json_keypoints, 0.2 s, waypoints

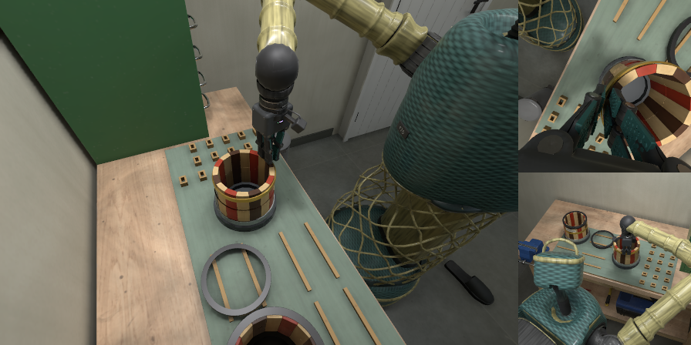R 622 91 182, 3 2 -100, 84 55 3, 11. Base. Camera 691 562 653, -6 -65 -76, -100 8 1
{"arm": {"points": [618.4, 88.6, 301.9, 609.1, 82.2, 181.5, 634.7, 99.0, 182.5]}, "base": [0.0, 0.0, 0.000]}

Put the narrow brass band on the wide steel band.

{"arm": {"points": [619.1, 88.2, 302.3, 607.2, 80.7, 181.8, 636.9, 100.1, 182.9]}, "base": [-0.1, 0.0, 0.000]}
